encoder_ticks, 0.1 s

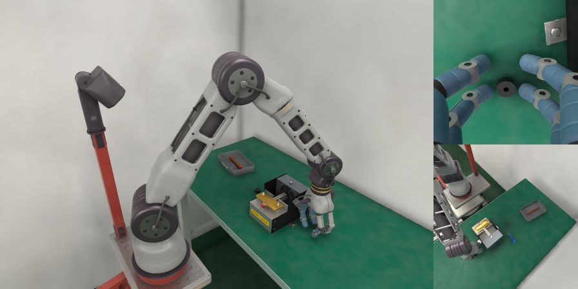R joints 22 28 113 0 38 -98, 777 -192 21, 1 -1 -100, 24 97 0, 30, tips 19 -24 147, 18 23 146, -18 23 147, -18 -23 146. Torso joints 305. Base. Camera 119 -625 715, 48 74 -46, 83 -56 -3
2303,2367,3338,2046,2480,928,30,19,-24,147,18,23,146,-18,23,147,-18,-23,146,305,0,0,2048

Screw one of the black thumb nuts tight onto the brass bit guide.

2303,2373,3341,2046,2470,928,31,19,-23,147,18,23,146,-18,23,147,-18,-23,146,305,0,0,2048
